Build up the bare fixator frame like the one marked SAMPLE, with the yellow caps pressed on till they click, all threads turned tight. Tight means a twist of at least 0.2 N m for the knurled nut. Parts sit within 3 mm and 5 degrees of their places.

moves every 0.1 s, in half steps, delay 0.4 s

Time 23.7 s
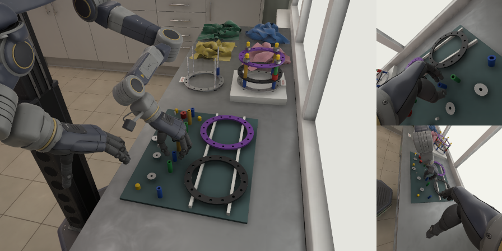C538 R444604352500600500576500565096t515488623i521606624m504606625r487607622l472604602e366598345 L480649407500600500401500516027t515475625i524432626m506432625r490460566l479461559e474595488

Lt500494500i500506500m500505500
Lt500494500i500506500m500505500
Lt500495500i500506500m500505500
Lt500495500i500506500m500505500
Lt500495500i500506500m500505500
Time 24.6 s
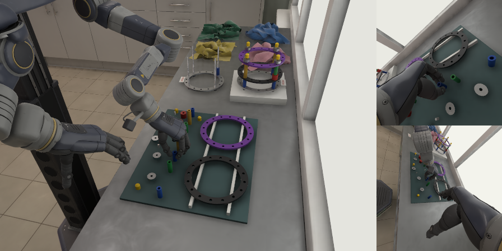C538 R444604352500600500576500565096t515488623i521606624m504606625r487607622l472604602e366598345 L480649407500600500401500516010t515466625i524442626m506440625r490460566l479461559e474595488

L499496503t501488496m500505497r500500497
L497478503t500492498l501500497
L499456503r500500497
L501436508r500500497l501499498e513470499
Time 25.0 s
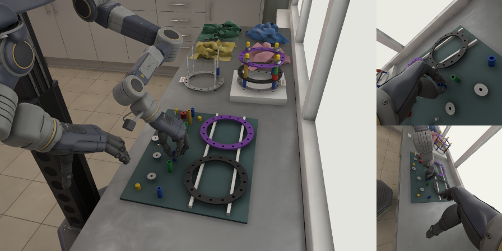C538 R444604352500600500576500565096t515488623i521606624m504606625r487607622l472604602e366598345 L480649407500600500401500516006t515465625i524447626m506442626r490460566l479461559e474595488

L503422518500498500500r500500497l500500498e518464506
L512430543500496500500e521470530
L523446570t500492497r500500497l500500498
L530462587500496500500t500490497i499503499m499506498l500499498
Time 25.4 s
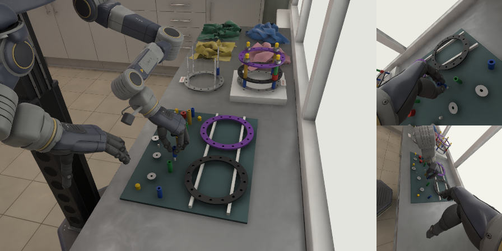C538 R444604352500600500576500565096t515488623i521606624m504606625r487607622l472604602e366598345 L480642407500600500401500516005t516463625i524446625m507441625r490460562l479460556e475593488

L532474595t500490496r500499497l500499498
L532478595500496500500m499507497l500499498e508496590
L533478593t500489497i499504499m500508497e501492591
L533478593502496499500t500490497r499499499l500499499e495494591
